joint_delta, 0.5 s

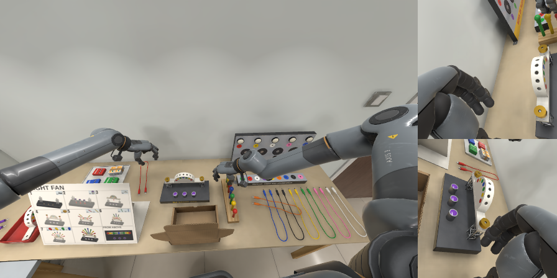R joints 83 69 -127 109 -9 -3 93, 490 -147 169, -1 0 -100, 61 79 0, 44, tips 17 17 123, 26 77 125, 6 77 125, -13 40 66. L joints 55 66 -63 94 97 -46 -28, 619 203 246, 0 0 -100, -51 86 0, 44, tips 17 -17 123, 26 -77 125, 6 -77 125, -13 -40 67. Torso joints 820. Base. Camera 133 -14 782, 73 -13 -67, -17 -99 0

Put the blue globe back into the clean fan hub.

R439558537462445657370501t499500500i500500500m500500500r500500500 L512508531457545452455499t500500500i500500500m500500500r500500500
